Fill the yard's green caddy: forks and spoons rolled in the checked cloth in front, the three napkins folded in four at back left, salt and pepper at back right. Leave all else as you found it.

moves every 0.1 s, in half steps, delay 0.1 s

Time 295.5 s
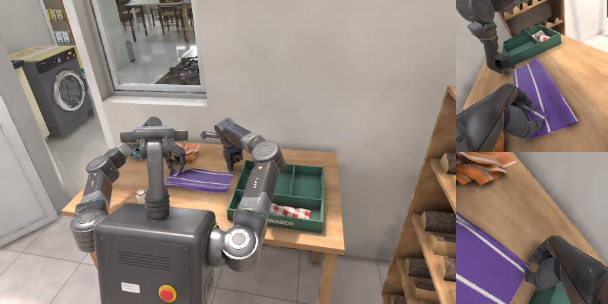C533 R491707544503592462519537591008t515530625i515563625m506544574r490540566l478539560e523648470 L429703541495597475401499517011t515472624i515434626m506457574r490460566l478461559e370669496

R496454496528490504500 L499476494
R495450490532488503500 L501474494
R493452491531488505500e544470470 L501476494
R491458491527490506500 L501478494
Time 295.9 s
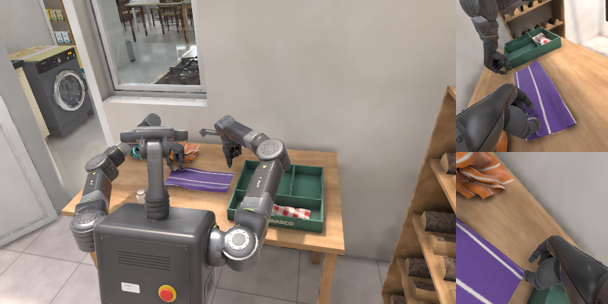C533 R490699544503598479512521597008t515530625i515563625m506544574r490540566l478539560e532642464 L429699541495597475401500517011t515472624i515434626m506457574r490460566l478461559e370667496

R493460493524490504500 L500480496
R495466492522492502500 L500484496
R498470494518492502500 L500488496
R496476494514494503500
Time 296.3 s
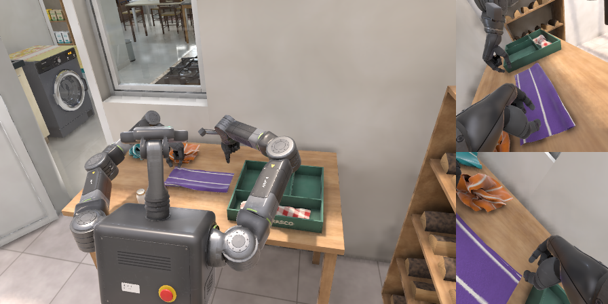C533 R489693544502600493506507600008t515530625i515563625m506544574r490540566l478539560e537639461 L429696541495597474401500517011t515472624i515434626m506457574r490460566l478461559e370666496

R498484494508496501500
R498490496504498502500
hold
hold
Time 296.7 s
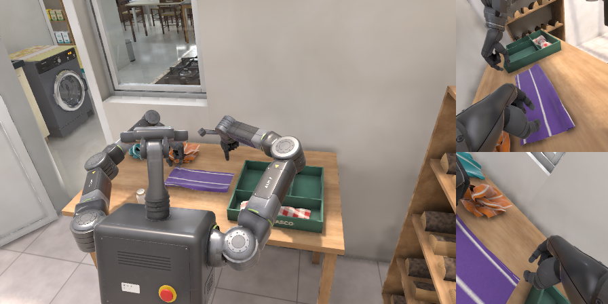C533 R488690544500600500503500600008t515530625i515563625m506544574r490540566l478539560e540638459 L429696540495597474401500517011t515472624i515434626m506457574r490460566l478461559e370666496

hold
R502498496
R501498494 L499498492 B502500500
R499498488 L499498488 B504500500
R497498486 L499498484 B507500500
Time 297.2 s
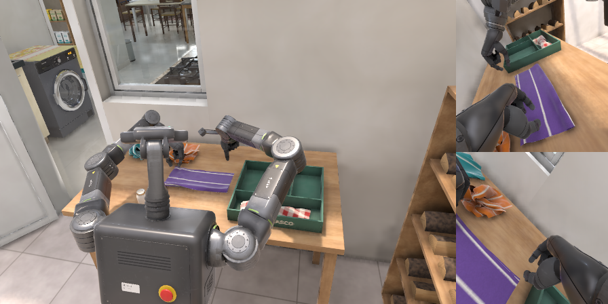C533 R488690544500600500503500600008t515530625i515563625m506544574r490540566l478539560e540638459 L429695540495597475401499517011t515472624i515434626m506457574r490460566l478461559e369666496

R496500482 L496498482 B508500500
R496498476 L496496476 B510500500
R496498472 L494498472e475502492 B512500500
R495496468 L493496468 B514500500
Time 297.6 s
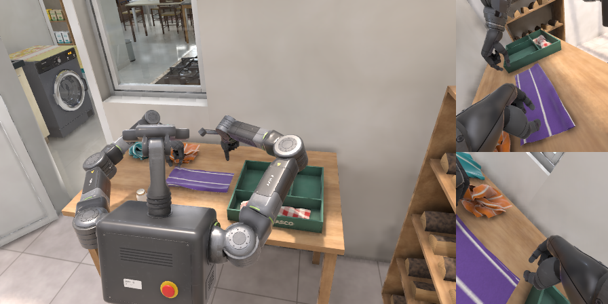C533 R488690544500600500503500600008t515530625i515563625m506544574r490540566l478539560e542638461 L429696540495597475401499517011t515472624i515434626m506457574r490460566l478461559e367667498

R495498468 L493498468 B515500500
R493498464 L495498464 B515500500
R493498464e507490489 L495498464 B516500500
R493496462 L493496462 B516500500
